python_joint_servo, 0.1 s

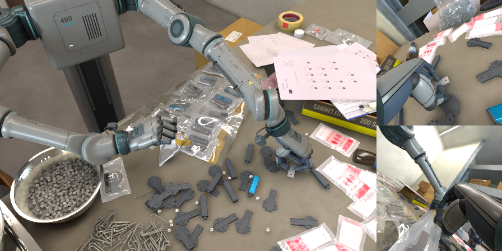R joints 84 35 76 87 -149 33 35, 586 99 876, 25 79 -57, 16 54 82, 0, tips 17 40 104, 20 51 102, 7 32 70, -8 29 64, -17 31 56. L joints 91 14 33 17 -45 -53 68, 789 345 778, 9 -10 -99, -73 -68 0, 0, tips 18 -34 104, 19 -60 104, 7 -33 71, -8 -29 65, -17 -31 58. Torso joints 683. Camera 1129 -127 1562, -60 29 -74, 48 88 -5
right.servo_j([1.463, 0.613, 1.327, 1.514, -2.594, 0.568, 0.606])
right.gripper.move(0.000)
right.move_thumb(0.017, 0.040, 0.104)
right.move_index(0.020, 0.051, 0.102)
right.move_middle(0.007, 0.032, 0.070)
right.move_ring(-0.008, 0.029, 0.064)
right.move_little(-0.017, 0.031, 0.056)
left.servo_j([1.594, 0.242, 0.583, 0.303, -0.788, -0.931, 1.190])
left.gripper.move(0.000)
left.move_thumb(0.018, -0.034, 0.104)
left.move_index(0.019, -0.060, 0.104)
left.move_middle(0.007, -0.033, 0.071)
left.move_ring(-0.008, -0.029, 0.065)
left.move_little(-0.017, -0.031, 0.058)
torso.move(0.683)

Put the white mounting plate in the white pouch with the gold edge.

right.servo_j([1.463, 0.612, 1.326, 1.511, -2.595, 0.570, 0.607])
right.move_thumb(0.020, 0.053, 0.096)
right.move_index(0.023, 0.041, 0.094)
right.move_ring(-0.009, 0.029, 0.062)
right.move_little(-0.017, 0.031, 0.057)
left.servo_j([1.580, 0.233, 0.592, 0.272, -0.778, -0.942, 1.177])
left.gripper.move(0.001)
left.move_thumb(0.018, -0.042, 0.099)
left.move_index(0.021, -0.049, 0.098)
left.move_ring(-0.008, -0.029, 0.064)
